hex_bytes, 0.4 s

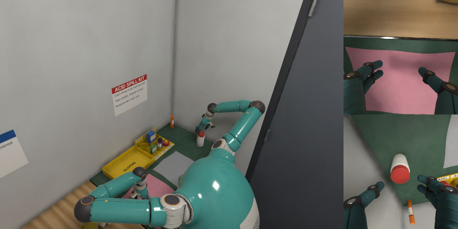R 264 969 1284, -17 96 21, -80 -1 -61, 70, tips 0 -44 145, 12 43 147, -12 43 147. L -129 1063 717, 2 100 -2, -78 2 62, 76, tips 0 47 145, 12 -46 146, -12 -46 146. Base. Camera 1117, 2 55 84, 100 -3 0

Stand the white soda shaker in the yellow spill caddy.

8237F68568008008007438008118008007E48008007E4800800800800800800800658800800800800800800800800800800800800
